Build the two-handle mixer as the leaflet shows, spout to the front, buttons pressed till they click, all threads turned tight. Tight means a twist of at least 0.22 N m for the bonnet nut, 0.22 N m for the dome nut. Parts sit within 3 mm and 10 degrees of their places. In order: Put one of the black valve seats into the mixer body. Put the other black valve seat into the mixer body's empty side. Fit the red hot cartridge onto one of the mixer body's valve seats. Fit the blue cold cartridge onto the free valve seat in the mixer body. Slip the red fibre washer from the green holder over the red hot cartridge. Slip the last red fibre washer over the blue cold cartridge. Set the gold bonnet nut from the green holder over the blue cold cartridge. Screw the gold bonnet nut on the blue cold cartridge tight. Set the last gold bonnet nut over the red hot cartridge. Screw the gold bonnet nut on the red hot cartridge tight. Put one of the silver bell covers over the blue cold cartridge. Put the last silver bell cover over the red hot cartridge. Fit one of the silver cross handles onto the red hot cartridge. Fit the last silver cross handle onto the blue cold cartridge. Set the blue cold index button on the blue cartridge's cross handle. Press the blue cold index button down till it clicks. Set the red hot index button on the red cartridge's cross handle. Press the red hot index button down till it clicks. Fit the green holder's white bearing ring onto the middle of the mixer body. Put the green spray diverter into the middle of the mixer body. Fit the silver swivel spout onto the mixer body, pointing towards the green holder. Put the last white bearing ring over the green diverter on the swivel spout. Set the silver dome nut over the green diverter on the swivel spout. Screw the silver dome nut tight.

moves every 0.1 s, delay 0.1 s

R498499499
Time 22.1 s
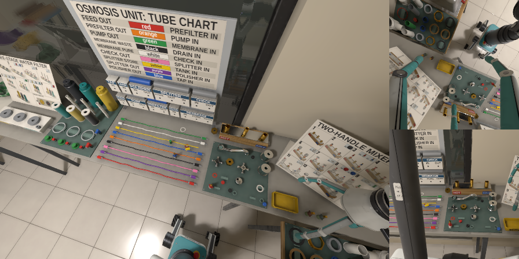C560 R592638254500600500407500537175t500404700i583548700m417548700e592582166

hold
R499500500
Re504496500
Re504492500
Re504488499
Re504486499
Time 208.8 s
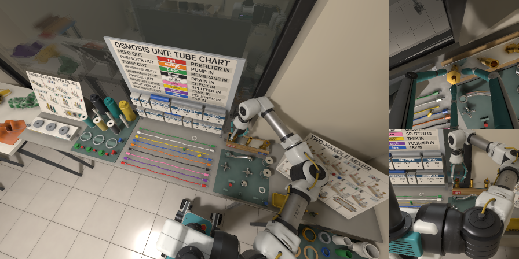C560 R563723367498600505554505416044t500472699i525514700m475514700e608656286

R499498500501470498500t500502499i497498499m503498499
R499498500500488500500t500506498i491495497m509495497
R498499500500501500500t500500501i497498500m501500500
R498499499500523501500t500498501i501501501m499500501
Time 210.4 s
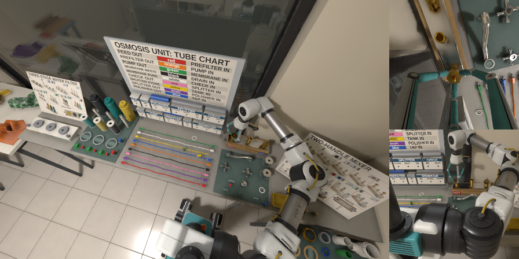C560 R563723367499600505401499483031t500478698i519511699m481512699e608657286

R499498500499570503500t500508498i486493495m514491494
R499498499499570504500t500509498i484492495m516490494
R499498499499567504500t500510497i483492494m516489494
R499498499500549503500m515489494
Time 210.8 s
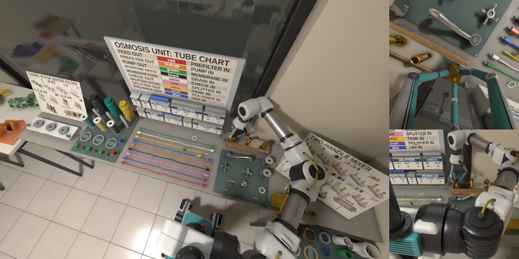C560 R563723367498600505417496556031t500478698i519510699m482512699e608657286

Rt500505499i488495496m510492496
hold
R499498499500503500500
hold
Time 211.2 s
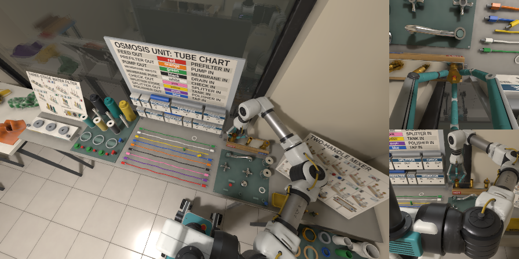C560 R563723367498600505427495568031t500478698i519510699m481512699e608657286

hold
R499498499500501500500t500503499i494498498m505496498
Rt500499500i501500500m501500500
R499499499500495500500m499500500
R499499499501485499500t500498500i501501500m499500500
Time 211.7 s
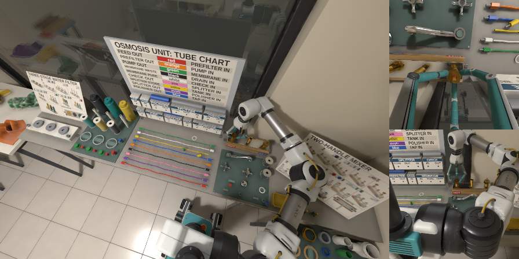C560 R563723367498600505427495568034t500477698i521511699m480513699e608657286

R499499499501468498500t500498500i501501500m498501500
R499499499501451497500t500497500i502501500m498501500
R499499500501440497500t500499500i502501500
R498499500501434497500t500498501i503502500m497501500
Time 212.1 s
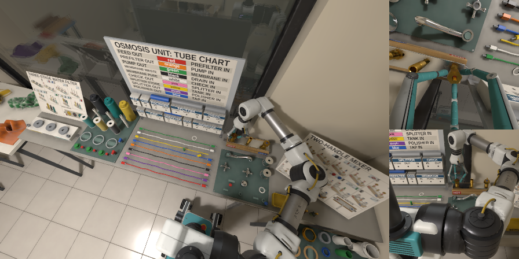C560 R563723367498600505404497529039t500474698i523512699m478513699e608657286

R498499500501433496500t500498501m497501500
R498499499501432496500
R499499499501432496500
R499499499501432496500t500499500
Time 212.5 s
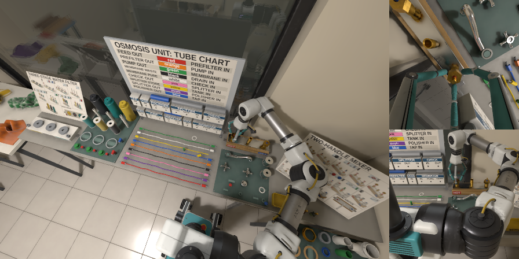C560 R563723367498600505410501456044t500472699i525514699m475514699e608657286

R499499499501433496500
R499499499501433496500
R498499499501432497500
R498499499501432497500
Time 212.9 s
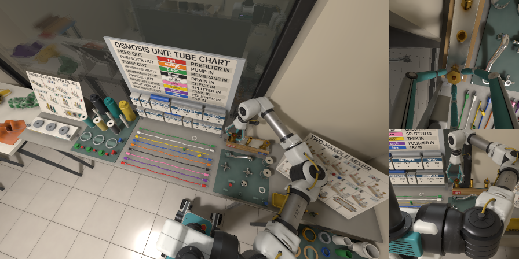C560 R563723367499600505456504410044t500471699i525514699m475514699e608657286

R499499500501432497500
R499499500501432496500
R499499499501432496500
R498498499501436497500t500502500i498499500m502499500
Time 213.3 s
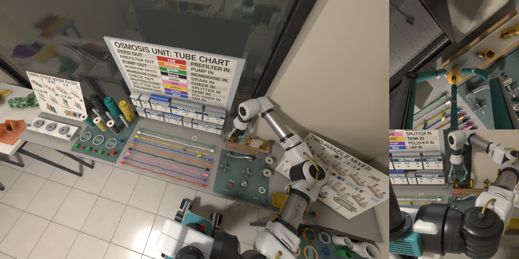C560 R563723367499600505531505405044t500471699i525514699m475514699e608657286

R499498499501453498500t500508500i493496500m507496500
R499498499501472499500t500501500i498499500m502499500
R499499499501489499500t500506499i492496498m508495498
R499499499500501500500t500499500i497499500m500499500
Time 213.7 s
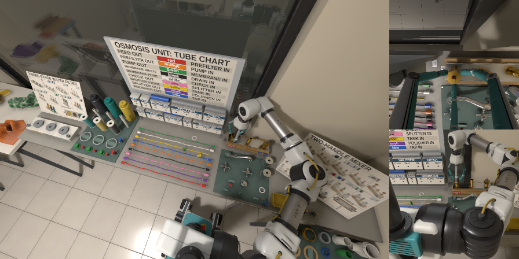C560 R563723367498600505574505433035t500475699i520511699m480512699e608657286

R499499500500523501500i496498500m499500500
R499499500499544502500t500503499i495498499m505497499e500498499
R498499499499560503500t500509497i489494496m512493496
R498499499499567503500t500510497i488495496m513492496
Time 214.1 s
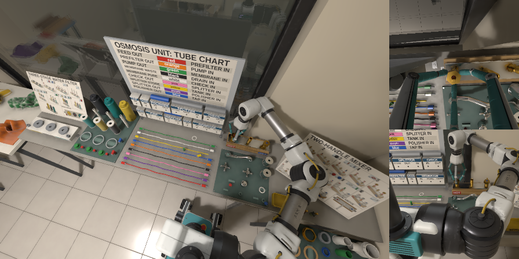C560 R563723367499600505544505410033t500476699i519510699m480512699e608656286

R498499499499569503500
R498498499499570504500
R498498500499570504500i488495496m512492496
R499498500499570504500
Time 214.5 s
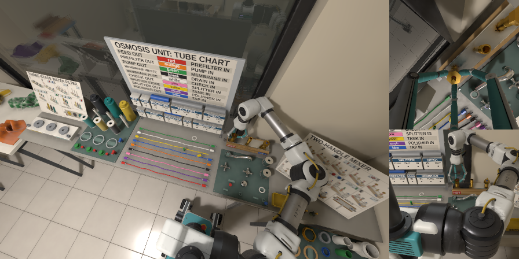C560 R563723367498600505469504405032t500477698i519510699m481512699e608656286

R499498500499570503500i487494496m513492496
R498498500499570503500m513491495
R498498500499571503500t500510498i485492495m515490495
R499498500499571504500t500511497i483492494m517488494
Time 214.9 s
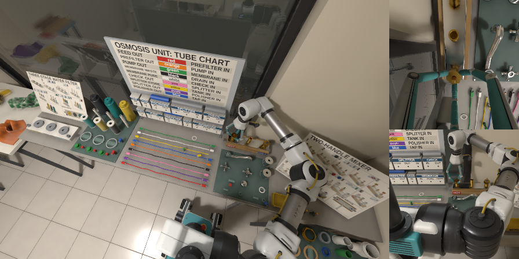C560 R563723367499600505411501455032t500477698i519510699m481512699e608657286

R499498500499571504500m516489494
R499499500500570504500
R499498500499570503500i482492494
R499498500499566503500
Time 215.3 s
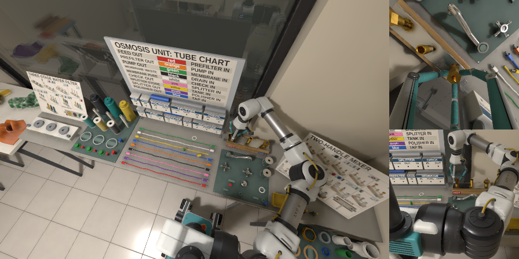C560 R563723367498600505405497531031t500478698i519510699m481512699e608658286

R499498500499549502500
hold
hold
hold
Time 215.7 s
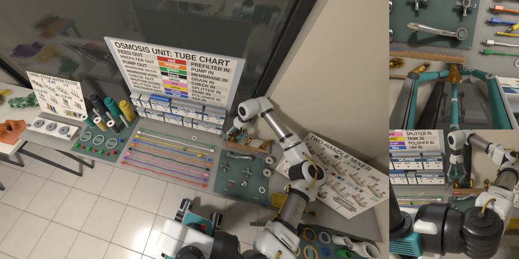C560 R563723367499600504426496568031t500478698i519510699m481512699e608658287

hold
R499498499501500500500
hold
hold
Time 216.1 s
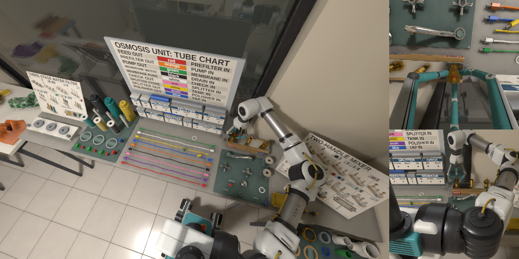C560 R563723367499600505427496568031t500478698i519510699m481512699e608658286

hold
R499498500500501500500t500505499i491496497m508494497
Rt500499500i500499500m500500501
R499499500500495500500i501500500m499500500
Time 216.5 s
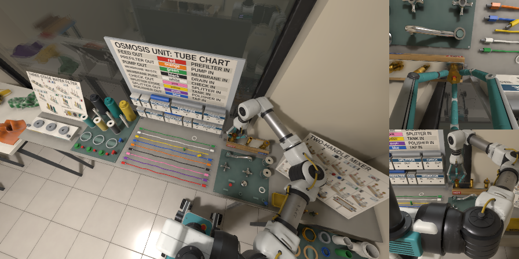C560 R563723367499600505427496569034t500477698i521511699m480513700e608658286

R499499499501485500500t500499500i501501500m499501500
R499499499501467499500t500498500i501501500m498501500
R499499499501451498500t500497500i502501500m497502500
R499499499501440496500t500498500i502501500
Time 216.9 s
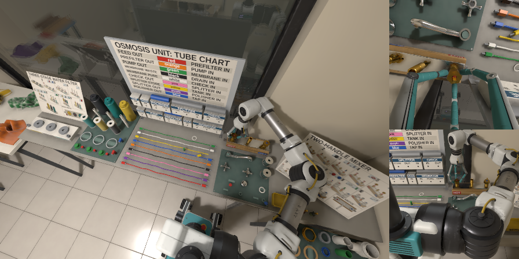C560 R563723367498600505411496545038t500475698i522512699m479514700e608658286

R499499499501435496500t500499501i503502500m497501500
R499499499501433496500t500498501i502502500
R498499499501432496500m498500500
R498499500501432496500
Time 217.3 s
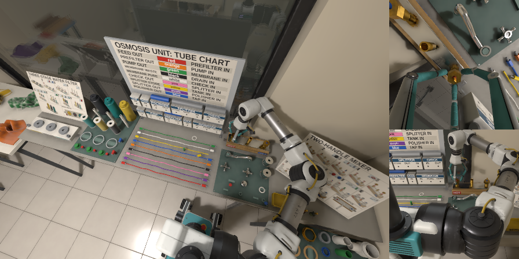C560 R563723367498600505404500473043t500472699i525514699m476515700e608658286

R498499500501432496500t500499500
R499499499501433497500
R499499499501433497500
R499499499501432497500
